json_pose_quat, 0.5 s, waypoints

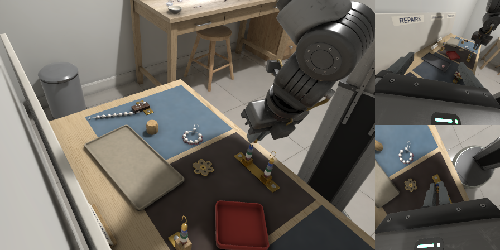R 384 -167 92, -19 -32 -93, -85 52 0, 9. L 604 260 214, 24 -94 -24, -97 -23 -7, 110. Base. Camera 842 -10 507, -61 -46 -65, -63 77 4
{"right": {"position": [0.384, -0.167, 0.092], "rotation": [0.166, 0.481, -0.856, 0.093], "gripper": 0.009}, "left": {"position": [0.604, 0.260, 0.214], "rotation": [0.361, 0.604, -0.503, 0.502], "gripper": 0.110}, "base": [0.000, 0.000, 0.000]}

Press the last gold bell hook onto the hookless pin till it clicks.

{"right": {"position": [0.382, -0.172, 0.084], "rotation": [0.166, 0.481, -0.856, 0.092], "gripper": 0.000}, "left": {"position": [0.604, 0.259, 0.214]}}
